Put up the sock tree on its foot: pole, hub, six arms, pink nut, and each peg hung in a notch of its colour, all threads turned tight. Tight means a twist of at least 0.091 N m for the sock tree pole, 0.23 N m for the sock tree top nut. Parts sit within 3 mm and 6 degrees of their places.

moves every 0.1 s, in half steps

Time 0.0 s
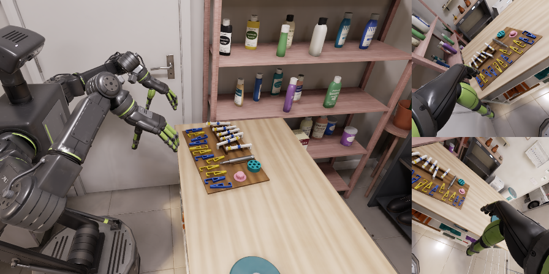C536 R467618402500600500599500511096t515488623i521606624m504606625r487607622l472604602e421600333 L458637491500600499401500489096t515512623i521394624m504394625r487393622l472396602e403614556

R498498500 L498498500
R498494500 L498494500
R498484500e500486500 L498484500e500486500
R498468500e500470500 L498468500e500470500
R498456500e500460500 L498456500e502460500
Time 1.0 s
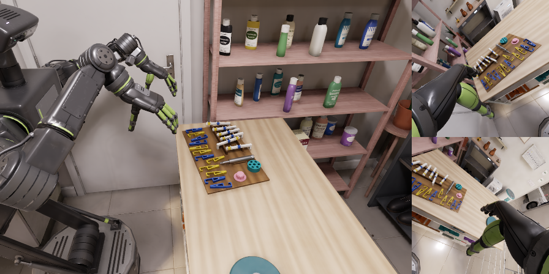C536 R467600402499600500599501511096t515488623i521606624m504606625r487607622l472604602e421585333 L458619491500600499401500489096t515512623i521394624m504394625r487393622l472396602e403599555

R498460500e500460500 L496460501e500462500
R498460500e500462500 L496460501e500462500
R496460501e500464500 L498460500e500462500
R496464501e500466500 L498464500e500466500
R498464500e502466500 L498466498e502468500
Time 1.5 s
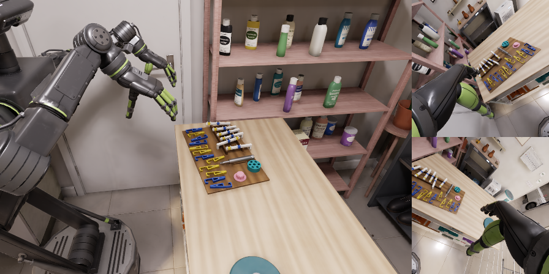C536 R467591402499600500599501511096t515488623i521606624m504606625r487607622l472604602e421574333 L458610491500600499401500489096t515512623i521394624m504394625r487393622l472396602e403588556

R498470498e502466498 L498470498e500468502
R498484498e499478496 L498482500e498478502
hold
hold
R496496501
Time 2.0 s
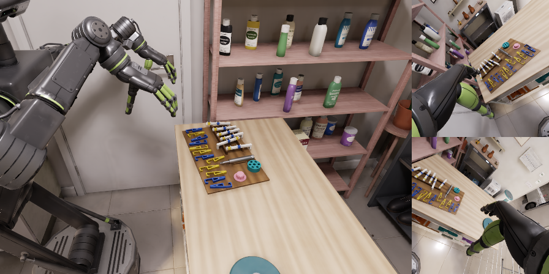C536 R467587402499600500599501511096t515488623i521606624m504606625r487607622l472604602e421569332 L458607491500600499401500489096t515512623i521394624m504394625r487393622l472396602e403583556

hold
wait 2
Li501500500r500511501l500502501
Li502500500m501500500r500542494l502524507
Lm502500500r502564467l506554496
Li502500500r503552448l507562468
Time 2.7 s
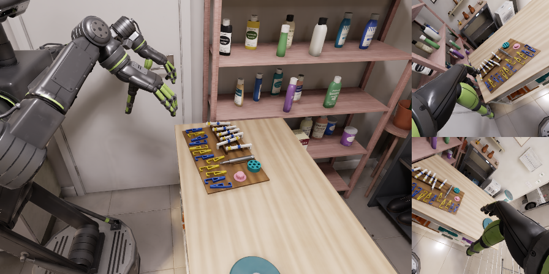C536 R467587402499600500599501511096t515488623i521606624m504606625r487607622l472604602e421569333 L458606491500600499401500489096t515512623i523395624m505394625r488436614l474422609e403583556

Lr502524453l504539454
Ll502512462
hold
Rt500501500i500499500m500499500r500499500l500499500 Lr500500498
R489502504502500502500t500512501i500488501m500488500r500488500l500491505 Lr500500498l500500498
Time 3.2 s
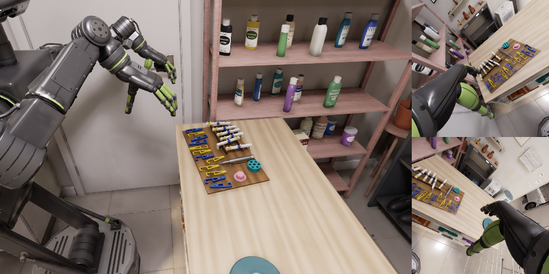C536 R467587402499600500599501511096t515488623i521605624m504606625r487606622l472604602e421569333 L458606491500600499401500489096t515512623i524395624m506394625r490460567l479461561e403583556

R478508510505500505500t500511501i500487501l500492504
R461522518512498512500t500515501i500487501m500488500r500489500
R446540525520498519500t500513500i500488500m500488500r500488500l501490504
R438554528525498522500t500513500i500489500m500488500r500488500l500487502
R440560528527498525500t500505500i500490500m500488500r500488500l500491501
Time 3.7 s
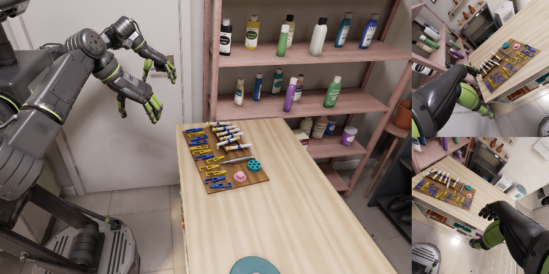C536 R455596408487598514598512513062t515509624i521584626m504587625r488587622l473588610e419574329 L458606491500600499401500489096t515512623i524395624m506394625r490460566l478461560e403583556

R444558525527496525500t500505500i500496500m500495500r500495500l500497500
R448556524525496526500t500501500i500500499m500500499r500496500l500499500
R450556524526498528500t501512499i500495499m500498499
R451554522528498527500t500502500i500499500m500498500l500498500
R453554521527496525500t500510499i500493500m500496500
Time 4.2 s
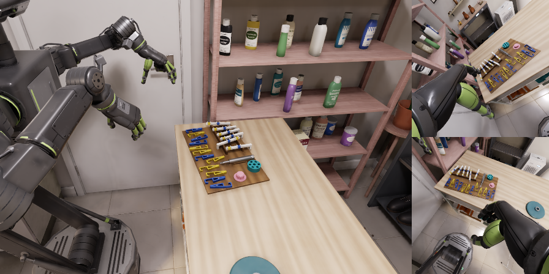C536 R440612416462585537592532521046t516518624i521578625m504580625r488580622l473582610e414586322 L458606491500600499401500489096t515512623i524395624m506394625r490460566l478461560e403583556

R455554521525496526500t499497500i500502500m500499500
R455554521526498528500i500502500
R455554521526498528500e472528481
R455554521525498526500
R455554521525498526500
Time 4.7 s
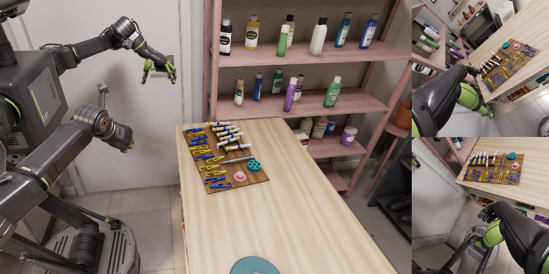C536 R427627423442561554581547534049t515515624i521579625m504579625r488580622l473582610e406595317 L458606491500600499401500489096t515512623i524395624m506394625r490460566l478461560e403584556

R456556523526498528500
R454558523526496528500
R452560524525496526500
R452562526523498526500
R448564526524498528500
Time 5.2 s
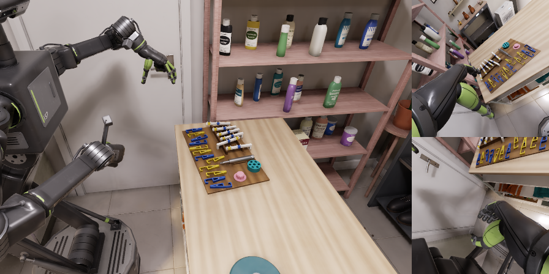C536 R415641429429532563568556548049t515515624i521579625m504579625r488580622l473582610e403606317 L458606491500600499401500489096t515512623i524395624m506394625r490460566l478461560e403584556

R444568527524498528500
R445572529523498526500
R443574530521498524500
R452562524516498519500e490560524
R467544517511498512500
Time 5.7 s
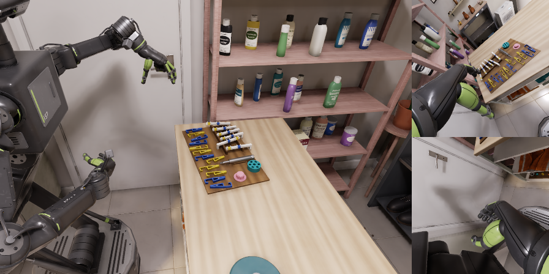C536 R399660437424497565551560562049t515515624i521579625m504579625r488580622l473582610e400624322 L458606491500600499401500489096t515512623i524395624m506394625r490460566l478461560e403583556

R482524510505500505500
R493508503
hold
hold
R498498498
hold
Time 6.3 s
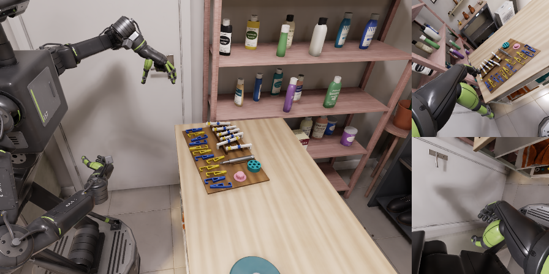C536 R397664438424494565549559564049t515515624i521579625m504579625r488580622l473582610e399627324 L458606491500600499401500489096t515512623i524395624m506394625r490460566l478461560e403583556

hold
R496496499
hold
hold
hold
B503499496
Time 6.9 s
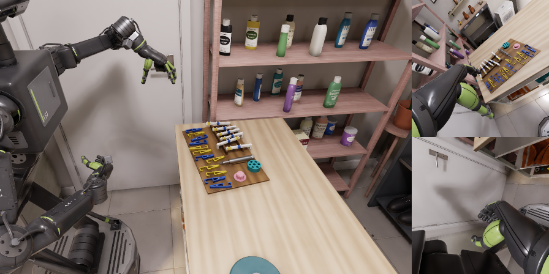C536 R397663438424494565549559564049t515515624i521579625m504579625r488580622l473582610e399627324 L458606491500600499401500489096t515512623i524395624m506394625r490460566l478461560e403583556

B510497485
B520495471
B529492458
B537488446
B543486437
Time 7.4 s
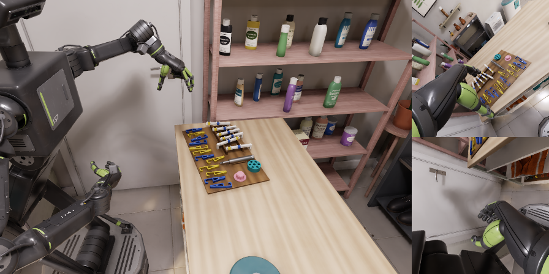C536 R411663428434494575558559555049t515515624i521579625m504579625r488580622l473582610e397627316 L479606472500600499400500504096t515512623i524395624m506394625r490460566l478461560e430584545

B546485432
B548484429
B547484429
B545485431
B541486438
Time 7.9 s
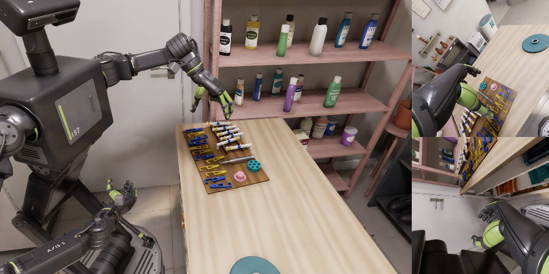C536 R433663404457494590571559538049t515515624i521579625m504579625r488580622l473582610e388627300 L510606428500600499405500531096t515512623i524395624m506394625r490460566l478461560e482583513

B536489447
B528492459
B519494471
B510497486
hold
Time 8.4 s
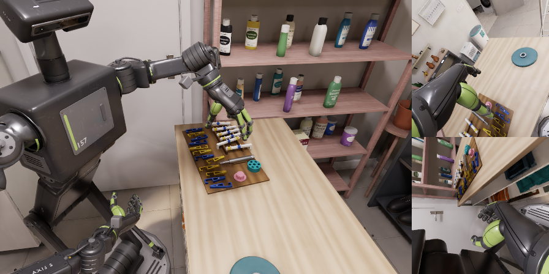C536 R439663392468494594575559530049t515515624i521579625m504579625r488580622l473582610e382627293 L519606406500600500409500542096t515512623i524395624m506394625r490460566l478461560e505583490

hold
hold
hold
hold
R502500498
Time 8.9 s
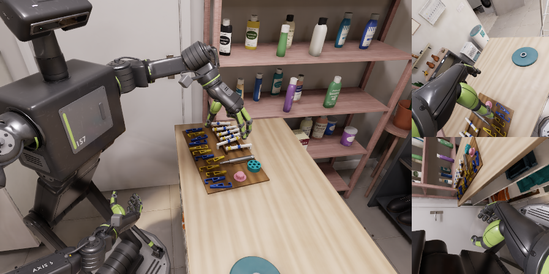C536 R440663393468494594575559530049t515515624i521579625m504579625r488580622l473582610e383627293 L519606407500600499409500541096t515512623i524395624m506394625r490460566l478461560e505583491

hold
hold
hold
L498500500t500499500i500501500m500501500
L504506487t500488501i500515501m500512500
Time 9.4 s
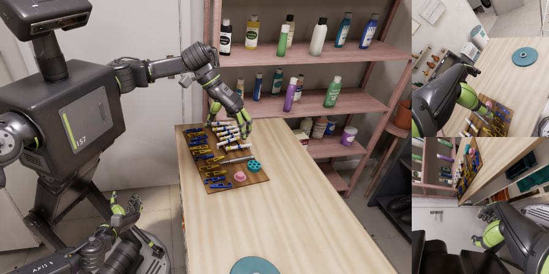C536 R439663393467494594575559530049t515515624i521579625m504579625r488580622l473582610e383627293 L519607407500600499409500541096t515511623i524396625m506394625r490460566l478461560e505583491

L509516472i500515501
L511536453t500486501i500513500m500512500
L515558440t500489500i500511500m500512500
L519568431t500487500i500511500m500512500
L521570429t500494500i500505500m500512500
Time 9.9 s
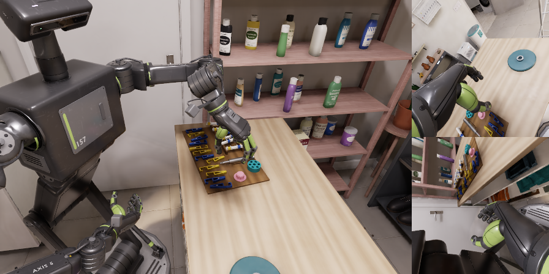C536 R439663393467494594575559530049t515515624i521579625m504579625r488580622l473582610e383627293 L524621391499600500409500541059t515491624i524418625m506415625r490460566l478461560e508589479

L520570425t500495500i500504500m500505500
L522570422t500496500i500502500m500504500
L522568422500498498500e502524428
L522566422i500502500m500503500
L523564420t501489499i499507500m500507499r500500498l501500498
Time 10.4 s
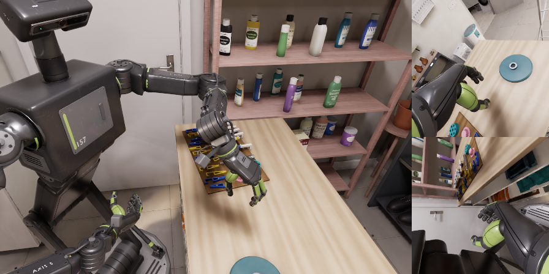C536 R439663393467494594575559530049t515515624i521579625m504579625r488580622l473582610e383627293 L530640369500600500409500541050t515486624i524421625m506421625r490460566l478461560e509597459

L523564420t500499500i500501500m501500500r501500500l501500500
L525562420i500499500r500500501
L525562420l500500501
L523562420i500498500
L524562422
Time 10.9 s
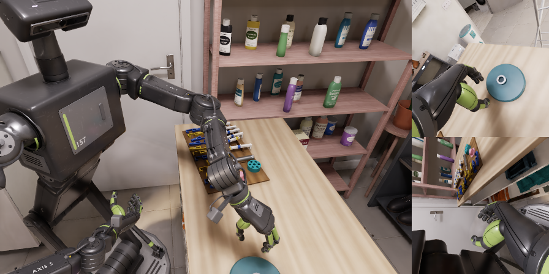C536 R439663392467494594575559530049t515515624i521579625m504579625r488580622l473582610e383627293 L537658346500600500409500541049t515485624i524421625m507421625r490460566l479461560e503606436

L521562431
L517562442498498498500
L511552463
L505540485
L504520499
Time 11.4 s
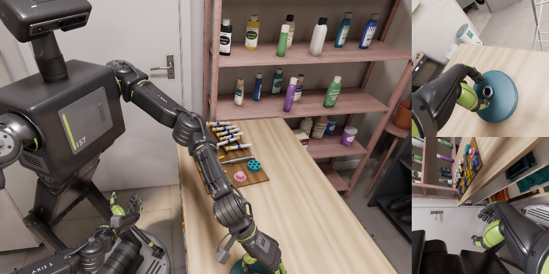C536 R439663392467494594575559530049t515515624i521579625m504579625r488580622l473582610e383627293 L540673334500600500408500540049t515485624i524421625m507421625r490460566l479461560e491612417

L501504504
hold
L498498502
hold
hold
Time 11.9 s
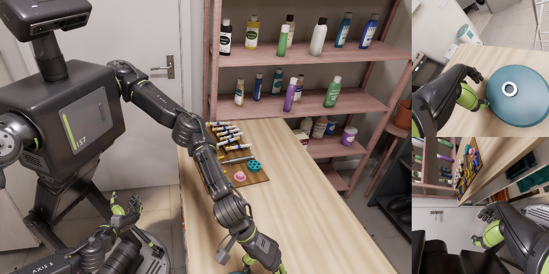C536 R439663393467494594575559530049t515515624i521579625m504579625r488580622l473582610e383627293 L540673334500600499408501540049t515485624i524421625m507421625r490460566l479461560e491612417

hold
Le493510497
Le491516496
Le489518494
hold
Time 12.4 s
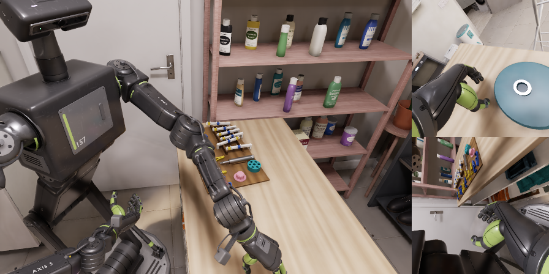C536 R439663393468494594575559530049t515515624i521579625m504579625r488580622l473582610e383627293 L540673334500600499408500540049t515485624i524421625m507421625r490460566l479461560e490615417

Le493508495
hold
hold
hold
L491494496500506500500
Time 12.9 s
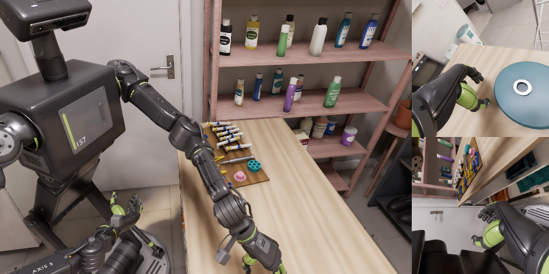C536 R439663393467494594575559530049t515515624i521579625m504579625r488580622l473582610e383627293 L540673334500600499409500541049t515485624i524421625m507421625r490460566l479461560e489616416

L481490487500510500500
L471488477500518500500e498488492
L461488469500526500500e498484492
L459486467500528500500e498480490
L461486469498528500500e500480488
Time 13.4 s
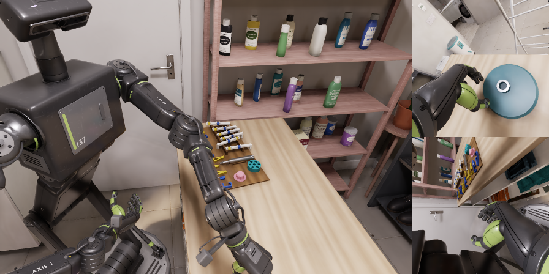C536 R439663393467494594575559530049t515515624i521579625m504579625r488580622l473582610e383627293 L532671327500600500418500557049t515485624i524421625m507421625r490460566l479461560e489613415

L476500482498518500500e498488488
L489514496e492504489
L499512504
hold
hold
hold
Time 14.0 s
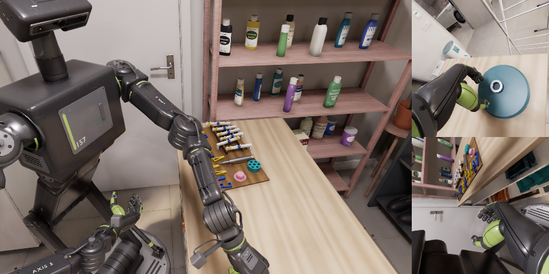C536 R439663393467494594575559530049t515515624i521579625m504579625r488580622l473582610e383627293 L529673324500600499422501563049t515485624i524421625m507421625r490460566l479461560e488613414

hold
hold
L497496505
L497494505
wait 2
L499498504
hold
L493498497
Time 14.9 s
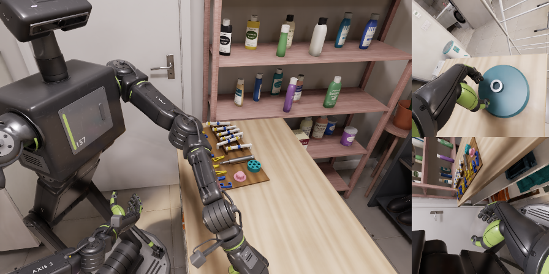C536 R439663393467494594575559530049t515515624i521579625m504579625r488580622l473582610e383627293 L529672324500600499422501563049t515485624i524421625m507421625r490460566l479461560e489613414

L488498488500500498500
L477496476499500496500
L472494469499498494500
L480502480
L493514495500500498500
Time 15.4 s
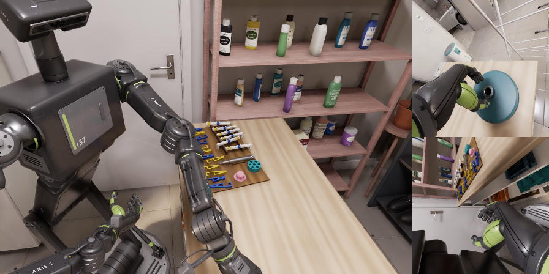C536 R439663392467494594575559530049t515515624i521579625m504579625r488580622l473582610e383627293 L524673318503600499422503562049t515485624i524421625m507421625r490460566l479461560e483612408

R501498504 L499512504
L499502504
hold
hold
hold
hold
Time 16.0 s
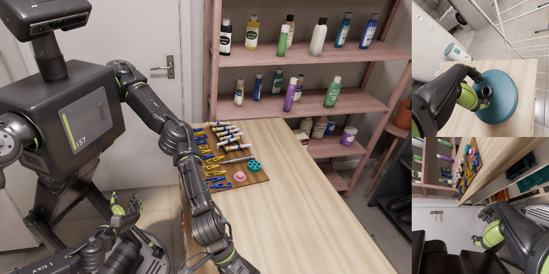C536 R439663393467494594575559530049t515515624i521579625m504579625r488580622l473582610e383627293 L524675318503600499422503563049t515485624i524421625m507421625r490460566l479461560e482613407

L496504503500500502500
L493514503501500504500
L493518503501500504500
L497516505
L497508505
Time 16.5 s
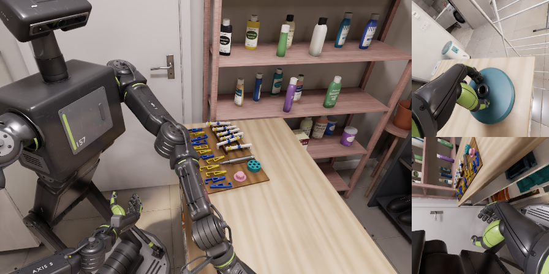C536 R439663392467494594575559530049t515515624i521579625m504579625r488580622l473582610e383627293 L523679318501600499422501563049t515485624i524421625m507421625r490460566l479461560e479614405

hold
L499498504
hold
Lt500501500m499500500
Lt500495500i500505500m499505500
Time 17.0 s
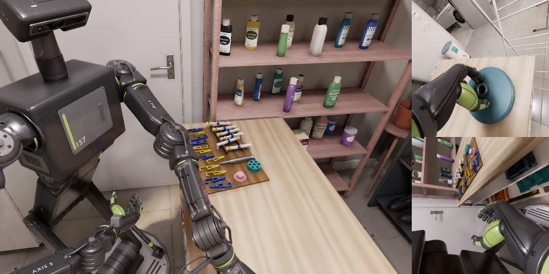C536 R439663393467494594575559530049t515515624i521579625m504579625r488580622l473582610e383627293 L523679318501600499422501563049t515485624i524421625m506421625r490460566l479461560e479615405

hold
Li500505500m500505500
Lt500495500i500505500m500505500
Li500505500m500505500
Lt500495500i500505500m500505500
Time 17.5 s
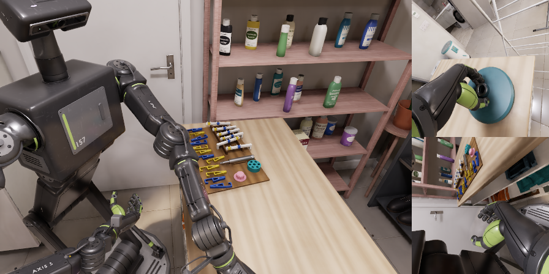C536 R439663393467494594575559530049t515515624i521579625m504579625r488580622l473582610e383627293 L523679318501600499422501563037t515482625i524429626m506430625r490460566l479461560e479614405

Lt500495500i500505500m500505500
Lt500494500i500506500m500505500
Lt500494500i500501500m501500500
Lt500493499m500499499
L497500505t500493499
Lt501485496i499510497m500509497r500500499l500500499
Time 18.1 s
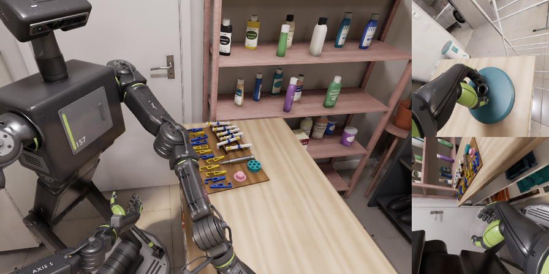C536 R439663393467494594575559530049t515515624i521579625m504579625r488580622l473582610e383627293 L523679318501600499422501563031t515477625i524431626m506431625r490460566l479461560e479614405

Lt502472491i498518495m499517495r500500497l501500497
Lt504461484i497524492m499522491
L499496504r500500497
L497488507i497521493m500519492r500500497l501500497
L498478513
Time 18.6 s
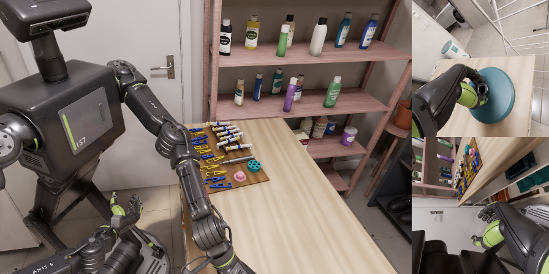C536 R440663392468494594575559530049t515515624i521579625m504579625r488580622l473582610e383627293 L523679318500600500422501562027t515475624i524433626m506433625r490460562l479461556e480615406

L498476533r500500497
L499478555r500500497l500500498e565504573
L497474570
L497476570i497522492r500499497l500499498
L497480566
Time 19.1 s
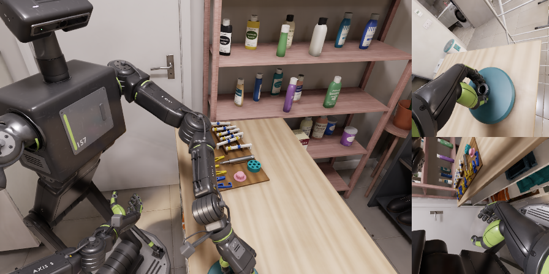C536 R440663393467494594575559530049t515515624i521579625m504579625r488580622l473582610e383627293 L523676334501600499422501562027t515475624i525434626m507434626r490460558l479460553e495617425

L497486566
L498486565t505462484r500499499l500499499
L499488567
L497488568e520498563
L499488569i495521492m498519491r499499499l500499499e518494562
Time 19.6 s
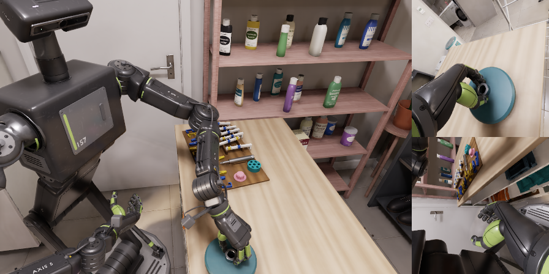C536 R440663392468494594575559530049t515515624i521579625m504579625r488580622l473582610e383627293 L523676352501600499422501563027t515475625i526434626m507434626r490459557l478459552e502619445

L499490567e514496560
L497492568e511496559
L497490568r500498499e508496562
L499488567e506494562
L498490565e504492560
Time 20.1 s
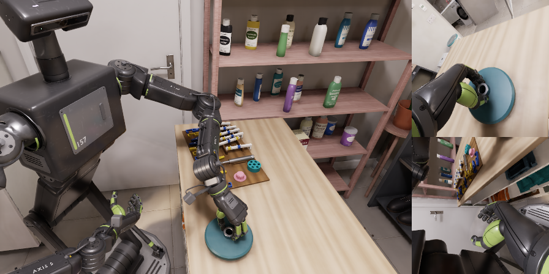C536 R440663393468494594575559530049t515515624i521579625m504579625r488580622l473582610e383627293 L523676369501600499422501562026t516475625i523433626m505435625r490457556l478458551e505618463

L497492560e500494553
L497498539e498498533
L499506516e498502511
L499508504e500504498
L498504500e499504496
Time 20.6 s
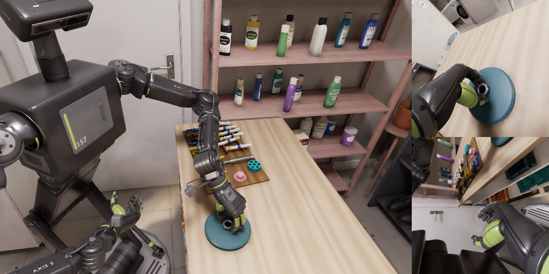C536 R440663393467494594575559530049t515515624i521579625m504579625r488580622l473582610e383627293 L523679378501600499422501563026t516476625i523433626m505435625r490457556l478458551e504619471

Le499502496
hold
hold
L498490502
Lt502462484m500517492
hold
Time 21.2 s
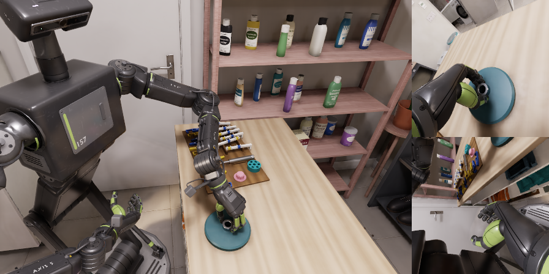C536 R440663393467494594575559530049t515515624i521579625m504579625r488580622l473582610e383627293 L523679378500600499422501563026t516475625i523433626m505435625r490457556l478458551e504619471

hold
L498490502
hold
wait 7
L498500502t500478493i499513496m501510496
L498504502t500498500i500501500m500501500
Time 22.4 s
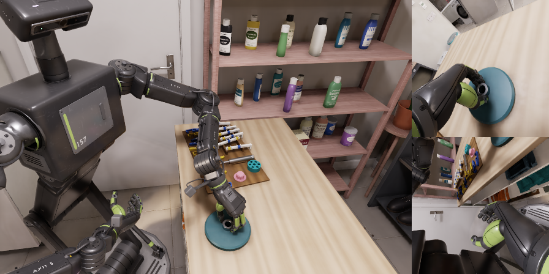C536 R440663393467494594575559530049t515515624i521579625m504579625r488580622l473582610e383627293 L523679378501600499422501563027t516476625i524434626m505435625r490457556l478458551e504619471

L498506502t500502500i500498500m500498500
Lt500503500i499496500m499496500
L496506503t500507499i500491499m500491499r500501502l500501501
Lt500508500i500490500m500489500r500502504l500502504
Lt500507500i500494500m501493500r500504505l501503504
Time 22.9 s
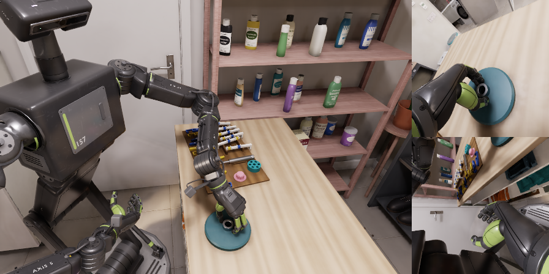C536 R439663393468494594575559530049t515515624i521579625m504579625r488580622l473582610e383627293 L523679377501600499422501563040t515480624i524425625m505426625r490458557l478459552e504619471

Li500499500m501498500r500502506l501501505
Lt499505500
Ll500500503
L497500505r500500502
L497488505r500500502l500500502
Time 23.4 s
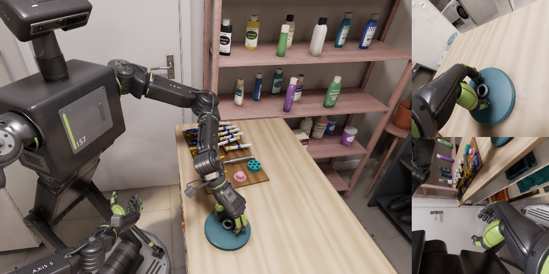C536 R439663393467494594575559530049t515515624i521579625m504579625r488580622l473582610e383627293 L523679377501600499422501563046t515485624i524424625m506424625r490460564l478461558e504619471

L498470502t500501500r500500503
L498450502t501492500i500503500m500503500r500500501
L498438502t500496500i500501500m501500500r500500501l501500501
L498436502t500494500i500503500m500503500l501500500
L498442500t500501500i500498500m500499500e510468498
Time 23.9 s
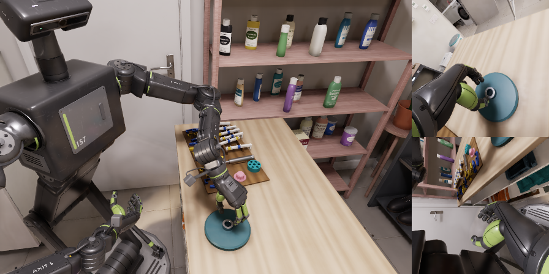C536 R439663393467494594575559530049t515515624i521579625m504579625r488580622l473582610e383627293 L523666378501600499422501562041t515481624i524426625m507425625r490460566l479461559e506614472

L498456500
L498474502i500498500m500498500
L498488502
hold
hold
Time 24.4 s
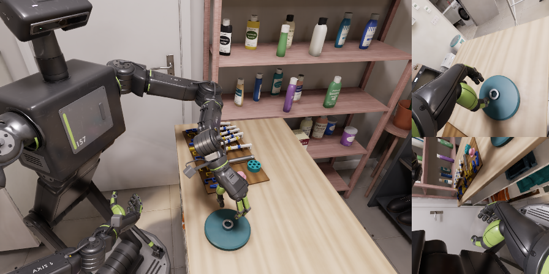C536 R439663393467494594575559530049t515515624i521579625m504579625r488580622l473582610e383627293 L523660378501600499422501563043t515482624i524424625m506424625r490460566l479461559e507610472

hold
hold
L498498500
L500498498
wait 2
L498498502
hold
R498492500
